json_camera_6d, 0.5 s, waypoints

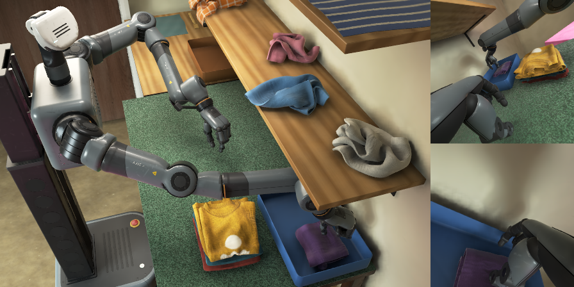R 362 264 1189, 2 72 70, 100 1 -5, 30, tips 17 15 123, 26 79 125, 6 44 75, -13 41 67. L 8 8 1400, 10 88 46, -72 -26 64, 17, tips 17 -23 123, 26 -70 125, 6 -44 75, -13 -40 67. Base. Camera 1070, -2 -73 -68
{"right": {"position": [0.362, 0.264, 1.189], "rotation": [0.043, -0.697, 0.716, 0.999, 0.013, -0.047], "gripper": 0.030, "thumb": [0.017, 0.015, 0.123], "index": [0.026, 0.079, 0.125], "middle": [0.006, 0.044, 0.075], "ring": [-0.013, 0.041, 0.067]}, "left": {"position": [0.008, 0.008, 1.400], "rotation": [-0.688, 0.395, -0.609, -0.719, -0.261, 0.644], "gripper": 0.017, "thumb": [0.017, -0.023, 0.123], "index": [0.026, -0.070, 0.125], "middle": [0.006, -0.044, 0.075], "ring": [-0.013, -0.040, 0.067]}, "base": [0.000, 0.000, 0.000]}

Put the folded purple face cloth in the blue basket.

{"right": {"position": [0.361, 0.269, 1.187], "rotation": [0.026, -0.685, 0.728, 1.000, 0.030, -0.007], "gripper": 0.030, "thumb": [0.017, 0.014, 0.123], "index": [0.027, 0.079, 0.125], "middle": [0.006, 0.044, 0.075], "ring": [-0.013, 0.041, 0.067]}, "left": {"position": [0.008, 0.008, 1.400], "rotation": [-0.688, 0.393, -0.610, -0.719, -0.261, 0.644], "gripper": 0.017, "thumb": [0.017, -0.024, 0.123], "index": [0.026, -0.070, 0.125], "middle": [0.006, -0.044, 0.076], "ring": [-0.013, -0.040, 0.067]}, "base": [0.000, 0.000, 0.000]}
